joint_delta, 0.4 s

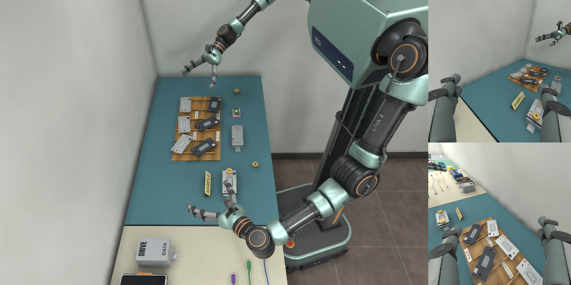R joints -37 69 100 162 -20 -28, 459 -402 271, 74 49 -46, 60 -79 12, 126, tips 0 -75 146, 12 74 147, -12 74 147. L joints 18 15 54 98 -75 -15, 573 162 226, 37 -91 -19, -93 -38 0, 126, tips 0 75 145, 12 -74 147, -12 -74 147. Torso joints 923. Base. Camera 679 687 1095, -16 -64 -75, -96 29 -4

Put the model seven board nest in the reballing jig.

R498484490263514672477t500516499i500484499m500484499 L501500498500500499500 B500500500
